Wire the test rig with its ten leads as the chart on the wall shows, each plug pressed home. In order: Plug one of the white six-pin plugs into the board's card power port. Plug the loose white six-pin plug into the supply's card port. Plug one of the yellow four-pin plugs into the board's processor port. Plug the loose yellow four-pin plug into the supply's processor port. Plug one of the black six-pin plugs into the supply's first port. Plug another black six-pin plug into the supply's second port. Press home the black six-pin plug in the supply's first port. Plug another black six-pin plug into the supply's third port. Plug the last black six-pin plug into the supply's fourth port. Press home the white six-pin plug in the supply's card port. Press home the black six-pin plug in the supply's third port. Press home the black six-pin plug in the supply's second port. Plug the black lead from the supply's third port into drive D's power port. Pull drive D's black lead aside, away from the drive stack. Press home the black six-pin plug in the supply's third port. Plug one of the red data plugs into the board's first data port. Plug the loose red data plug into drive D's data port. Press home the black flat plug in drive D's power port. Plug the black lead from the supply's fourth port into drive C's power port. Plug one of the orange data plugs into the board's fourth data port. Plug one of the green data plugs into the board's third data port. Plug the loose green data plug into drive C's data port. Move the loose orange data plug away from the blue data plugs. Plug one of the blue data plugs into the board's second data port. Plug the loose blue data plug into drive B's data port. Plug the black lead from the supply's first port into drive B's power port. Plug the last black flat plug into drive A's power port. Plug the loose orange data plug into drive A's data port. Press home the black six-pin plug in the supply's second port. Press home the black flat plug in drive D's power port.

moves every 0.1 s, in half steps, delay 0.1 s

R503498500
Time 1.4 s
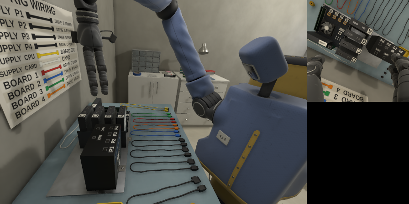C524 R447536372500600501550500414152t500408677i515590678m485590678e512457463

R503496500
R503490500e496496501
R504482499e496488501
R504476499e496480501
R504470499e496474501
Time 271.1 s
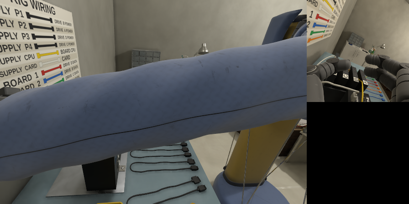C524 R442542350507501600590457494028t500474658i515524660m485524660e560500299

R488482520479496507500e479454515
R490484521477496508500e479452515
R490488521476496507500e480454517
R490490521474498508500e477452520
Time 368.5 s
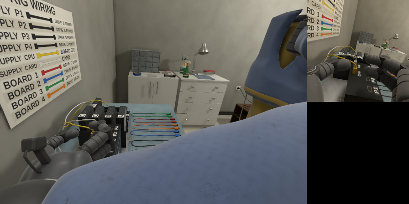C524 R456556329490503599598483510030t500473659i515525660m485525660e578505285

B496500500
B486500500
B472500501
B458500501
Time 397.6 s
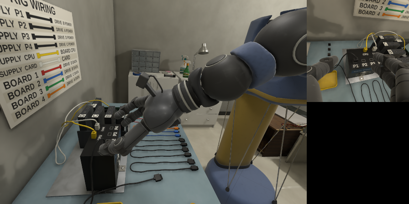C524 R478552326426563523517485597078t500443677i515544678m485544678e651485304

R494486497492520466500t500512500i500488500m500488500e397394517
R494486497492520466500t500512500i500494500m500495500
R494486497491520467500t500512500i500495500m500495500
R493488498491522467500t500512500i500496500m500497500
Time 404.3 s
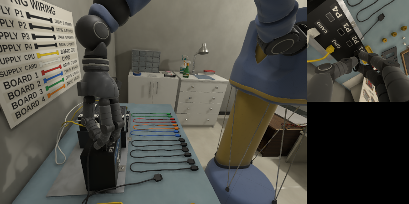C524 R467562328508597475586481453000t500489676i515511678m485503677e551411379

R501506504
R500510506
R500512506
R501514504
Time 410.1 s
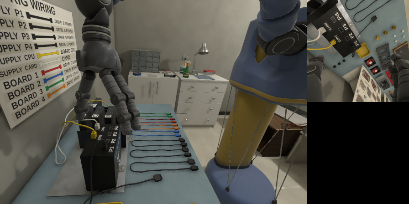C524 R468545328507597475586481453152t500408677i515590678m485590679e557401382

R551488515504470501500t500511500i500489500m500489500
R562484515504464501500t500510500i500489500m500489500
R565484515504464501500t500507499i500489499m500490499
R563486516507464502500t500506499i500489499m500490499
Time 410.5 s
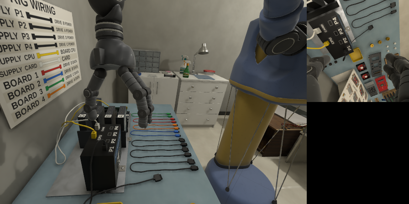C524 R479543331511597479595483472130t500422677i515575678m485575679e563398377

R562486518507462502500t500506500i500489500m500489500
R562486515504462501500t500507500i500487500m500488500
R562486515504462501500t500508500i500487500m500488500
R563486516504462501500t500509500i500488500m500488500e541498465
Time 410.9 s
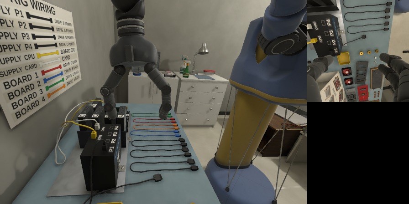C524 R492541334514598486599486499107t500431677i515559678m485561678e575395368

R563486516506464503500t500509500i500488497m500488500e544498465
R561490516506464503500t500509500i500488493m500488495e546504458
R559496515503462503500t500509500i500487487m500488490
R556508515503462503500t500509500i500487485m500487483
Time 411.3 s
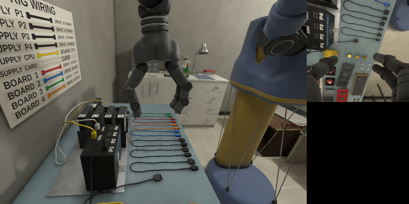C524 R505539337514599493596489526079t500442677i515543673m485545675e588392359

R555520513503464503500t500510499i500489490m500489487
R549532513504464504500t500512492i500490496m500490493
R547540513504464504500t500512487i500494499m500491498
R544546510501462504500t500512484i500495499m500494499
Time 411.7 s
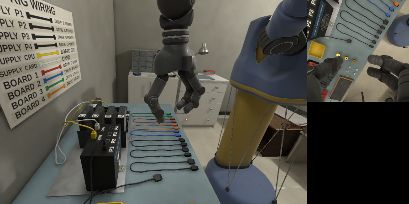C524 R516545340512599499585491551051t500456672i515528661m485530661e600396348

R544550510501462504500t500511490m500496500
R544552513501464504500t500508495i500498500m500498500
R545552512500464506500t500506499e529548455
R544552510500464506500t500505500
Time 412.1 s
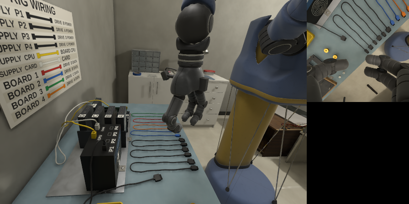C524 R525557342508600503568492573033t500469659i515525660m485525660e609405336

R542550512500464506500t500498500i500498499m500498499
R544552513500462506500t500502500i500499500m500499500
R544552510499462504500i500501500m500501500
R544552510499464504500i500501500m500501500
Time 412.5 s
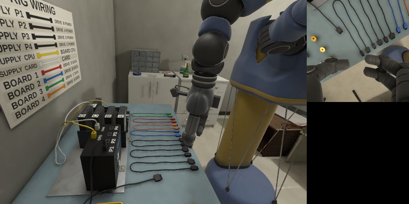C524 R534569344503600504545495589030t500471659i515524660m485524660e618415327

R544550513497464506500e527548468
R544552513497464506500e526548469
R542552512497464506500t500501500e524552471
R542552512499464504500e524554471
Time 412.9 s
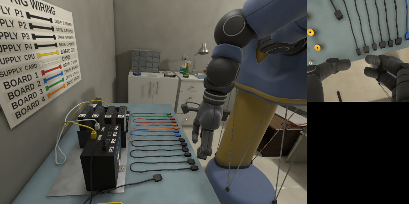C524 R543581346499600503519497598029t500473659i515525660m485525660e626425320

R544552513499462504500e522554473
R542550512496462504500
R542548512496466504500
R525528509497480503500
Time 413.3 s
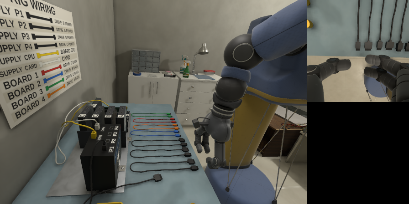C524 R552593348495600500491499600028t500474659i515525660m485525660e632435314

R510508504
hold
hold
R501496501500500500500
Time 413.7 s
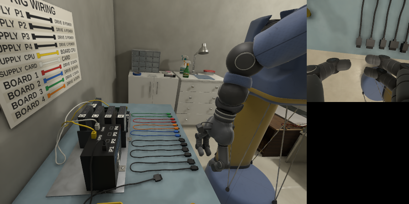C524 R554596349495600499485500599028t500474659i515525660m485525660e633439312

hold
hold
R500498500
hold
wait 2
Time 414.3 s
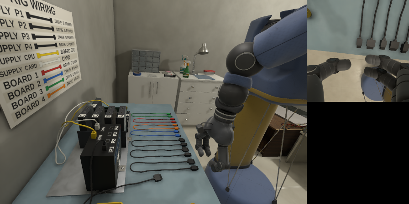C524 R554596348495600499485500599028t500474659i515525660m485525660e633439312

R506526506t500501499i500499500m500499500
R508550509500502500500t500503498i500498499m500498499
R499544504t500501499i500499500m500499500
R486522500t500500501
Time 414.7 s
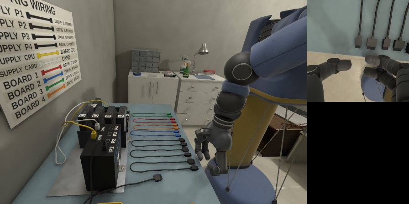C524 R554603349495600500486499599025t500476658i515524659m485524659e632444311

R475506500t500499501e465510504
R469498500e467506504
R466494497e466510505
R468496495
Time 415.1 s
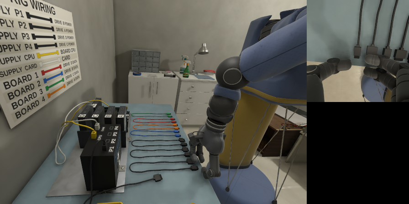C524 R548605349495600500486500599026t500475659i515524660m485524660e627447311

R468496495
R467498498
R475502500
R486504500
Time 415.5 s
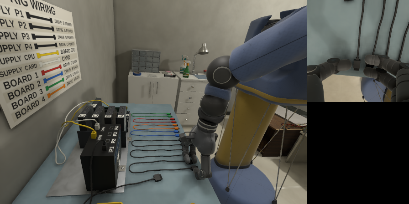C524 R541605347495600500486500599026t500475659i515523659m485524660e622448312

R494502500i500501502
hold
Ri500502502m500501501
Ri500502503m500501502
Ri500503503
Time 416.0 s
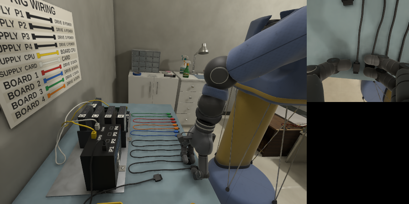C524 R540605347495600500486499599025t500475659i515522659m485523659e620449312

R500496500
R500494500
R499496501i500503502m500501501
hold
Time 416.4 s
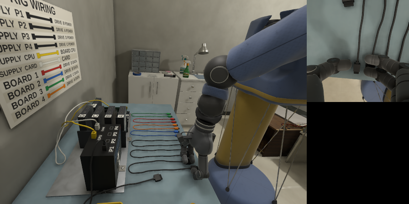C524 R539605347495600500486499599026t500475659i515523660m485524661e620448312

R500502503
R501504501
R501504501
Ri500503502
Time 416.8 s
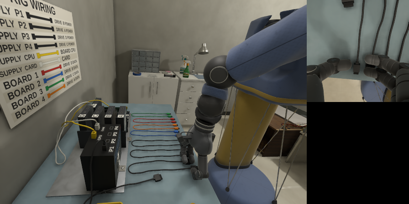C524 R539605347495600500486499599026t500475659i515523660m485524661e620449312

R501504501m500501500
Rm500501500
Rm500500501
R501498501m500500501
R501492501
hold
R500498503m500499499
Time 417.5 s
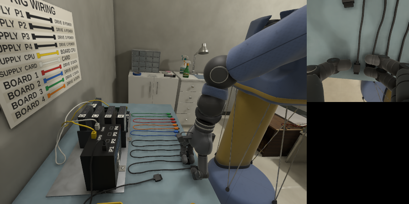C524 R539605347495600500486499599027t500475658i515524661m485524661e620448312

R500502503
R501506501
R501506501
Ri500502502
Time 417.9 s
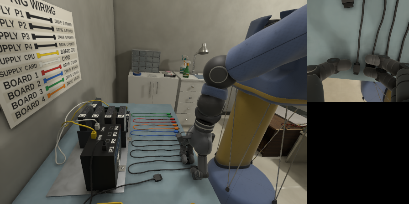C524 R539605347495600500486499599026t500475658i515524660m485523660e620449312

hold
hold
Rt500505500i500496501m500496500
Rm500496501
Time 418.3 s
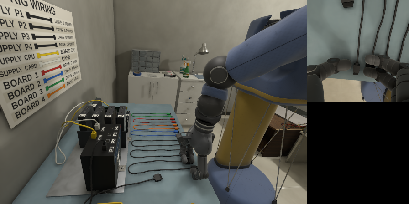C524 R539605347494600500486499599026t500475659i515524659m485523659e620449312

Ri500496501m500496501
Rt500503500i500496501m500496501
Rt500503500i500496501m500496501
Rt500503500i500496501m500496501
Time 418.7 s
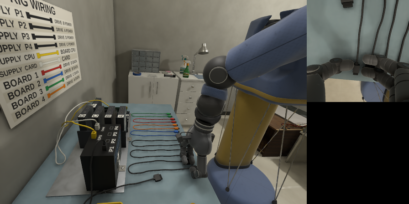C524 R539605347495600500486499599015t500480659i515518659m485518659e620449312

Rt500503500i500496501m500496501
Rt500504500i500496501m500496501
Rt500499500i500495501m500501501
Ri500495500
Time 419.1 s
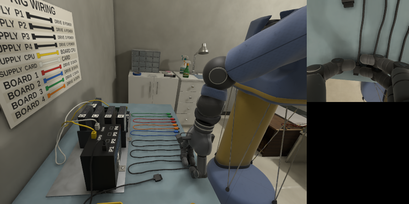C524 R539605347495600500486499599008t500483659i515513660m485514660e620449312

Ri500495500
Rt500504499i500499499m500498500
Rt500505498m500497499
Ri500500499
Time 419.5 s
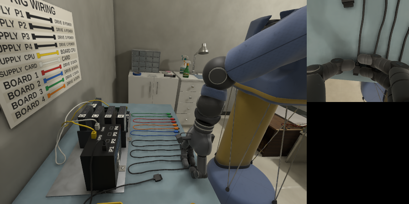C524 R539606347495600500486500599006t500483659i515509660m485514659e620449312

Ri500499499
Rt500504498i500498499m500496499
hold
Rt500505498
R503494503i500497499m500495499
R503486503t500506497i500497498
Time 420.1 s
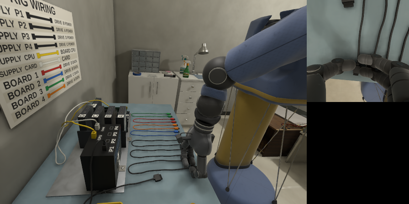C524 R539605347495600500486500599005t500484659i515509660m485514660e620449312

R499476501t500507497i500496498m500494498e494486506
R496468501t500507496m500493497e491480508
R493464501t500507496i500496498m500492496
R492464500t500508496i500496498m500491496
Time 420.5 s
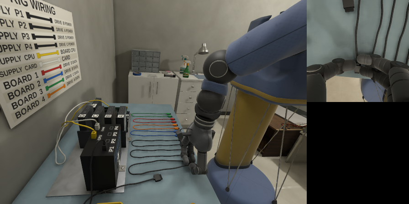C524 R538601347495600499486500599004t500485659i515507659m485514661e620445313

R494474500t500509495
Ri500496498m500490496
hold
Rt500510494i500495497m500489494
